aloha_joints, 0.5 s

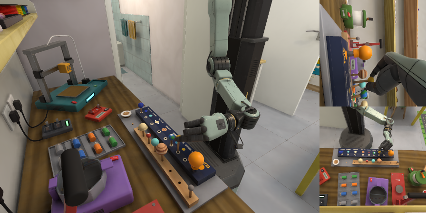R joints -72 11 70 -92 -77 51, 470 385 108, 76 -52 -39, 65 54 53, 8, tips 20 35 149, 21 72 150, 8 53 82, -14 50 73. Torso joints 694. Camera 711 796 520, -32 -80 -51, -92 38 -2
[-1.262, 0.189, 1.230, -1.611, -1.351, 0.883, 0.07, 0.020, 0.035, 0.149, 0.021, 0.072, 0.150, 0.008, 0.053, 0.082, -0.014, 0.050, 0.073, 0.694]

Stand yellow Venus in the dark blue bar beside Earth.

[-1.256, 0.197, 1.241, -1.556, -1.341, 0.811, 0.00, 0.020, 0.042, 0.148, 0.022, 0.065, 0.149, 0.008, 0.053, 0.082, -0.014, 0.050, 0.073, 0.694]
